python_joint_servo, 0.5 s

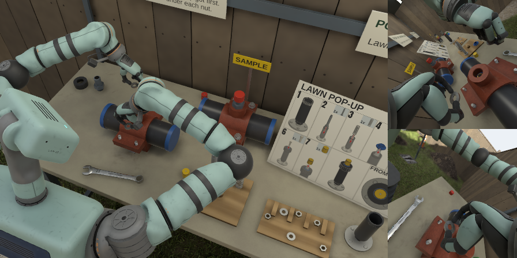R joints 96 59 -54 115 127 -79 18, 444 -31 167, -1 0 -100, 10 99 0, 11, tips 14 22 91, 15 54 92, 5 38 53. L joints 108 45 -68 70 143 -85 -14, 601 30 181, 0 0 -100, -7 100 0, 11, tips 14 -23 91, 15 -55 92, 5 -38 53. Torso joints 146. Base. Camera -134 -494 1018, 59 24 -77, 38 -93 -1
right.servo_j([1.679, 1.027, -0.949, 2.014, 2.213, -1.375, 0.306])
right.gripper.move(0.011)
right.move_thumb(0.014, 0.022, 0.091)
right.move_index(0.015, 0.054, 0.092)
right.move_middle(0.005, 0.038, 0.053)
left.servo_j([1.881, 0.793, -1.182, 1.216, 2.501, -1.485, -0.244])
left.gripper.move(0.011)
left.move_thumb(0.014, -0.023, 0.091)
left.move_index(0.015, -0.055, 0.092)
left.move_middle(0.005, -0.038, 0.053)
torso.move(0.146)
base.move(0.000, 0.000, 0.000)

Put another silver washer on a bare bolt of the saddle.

right.servo_j([1.587, 1.035, -0.961, 2.043, 2.123, -1.327, 0.269])
right.gripper.move(0.000)
right.move_thumb(0.015, 0.030, 0.088)
right.move_index(0.016, 0.047, 0.088)
left.servo_j([1.800, 0.754, -1.183, 1.223, 2.412, -1.404, -0.290])
left.gripper.move(0.000)
left.move_thumb(0.015, -0.031, 0.088)
left.move_index(0.016, -0.047, 0.088)
left.move_middle(0.005, -0.038, 0.052)
